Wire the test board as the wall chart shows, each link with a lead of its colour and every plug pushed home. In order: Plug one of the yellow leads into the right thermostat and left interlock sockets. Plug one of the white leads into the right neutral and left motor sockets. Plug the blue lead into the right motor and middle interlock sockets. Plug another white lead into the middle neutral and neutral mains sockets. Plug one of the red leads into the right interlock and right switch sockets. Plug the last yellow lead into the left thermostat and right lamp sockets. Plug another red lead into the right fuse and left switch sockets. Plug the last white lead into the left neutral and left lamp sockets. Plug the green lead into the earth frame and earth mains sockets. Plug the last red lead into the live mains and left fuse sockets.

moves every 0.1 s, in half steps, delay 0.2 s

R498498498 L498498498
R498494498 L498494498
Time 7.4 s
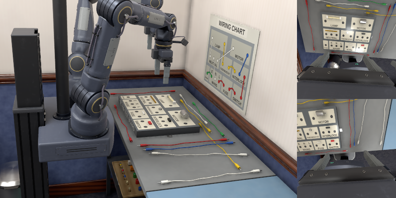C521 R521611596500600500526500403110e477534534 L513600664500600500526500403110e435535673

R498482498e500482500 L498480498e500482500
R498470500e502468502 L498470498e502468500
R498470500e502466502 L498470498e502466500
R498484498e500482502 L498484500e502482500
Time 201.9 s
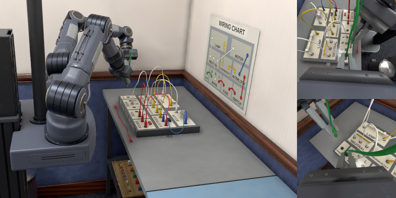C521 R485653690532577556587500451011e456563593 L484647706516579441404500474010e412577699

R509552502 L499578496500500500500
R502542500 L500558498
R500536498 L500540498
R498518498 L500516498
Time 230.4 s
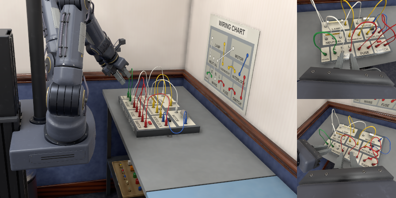C521 R484626648548572550572500430019e441533561 L480641678561579503503501400019e390540664

R500488498500494502500 L544430513498496521500
R498488498500494500500 L530448495498498517500e559466442
R495488497500496500500 L509468477e556466420
R497486497500496500500 L499480466
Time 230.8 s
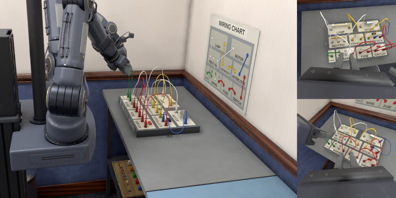C521 R484623648546573551574500433019e444532558 L488627681547588503506500400019e403530650

R497486497500494500500 L496484464502502500500
R495486497500494500500 L494486464500502502500
R495484495500494500500 L481478478500506498500e501492447
R492478493502492500500 L464466494500512490500e495492440
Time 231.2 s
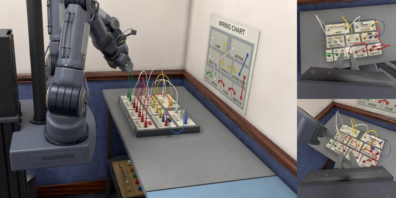C521 R484621648544573553577500436019e446531555 L488624674546589503506500400019e410526635

R490474492502490498500 L454456504499516486500e489496443
R492474490500492498500 L454462504499518484500e486498464
R491476488500492500500 L459476501500518482500
R492478490502494500500 L468486503499516486500
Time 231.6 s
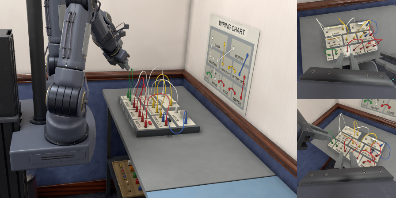C521 R482616647541572556581500441019e448529550 L479616674555584497495499400019e408525623

R492486492502496500500 L476490503500512490500
R495492497 L486494503501506494500
hold
L499498496
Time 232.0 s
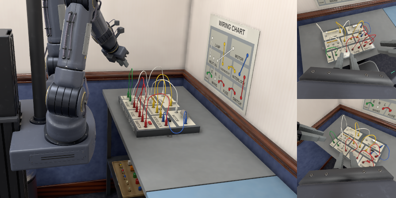C521 R481613645539572558583500444019e449528546 L474613675561578491486500401019e406525623

hold
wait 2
L500500498
R499498496
L498500498
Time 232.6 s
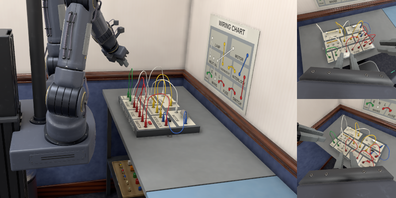C521 R481613646539572558583500444019e449528546 L474613675561579491486500401019e406525623

hold
hold
hold
hold
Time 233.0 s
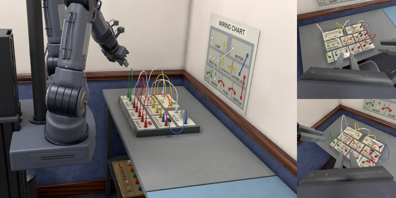C521 R481612645539572558583500444019e449528546 L474614675561579491486500401019e406525623

hold
hold
hold
hold
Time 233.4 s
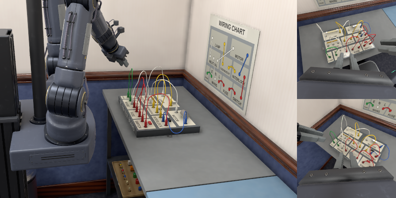C521 R481612645539572558583500444019e449528546 L474614675561579491486500401019e406525623

done
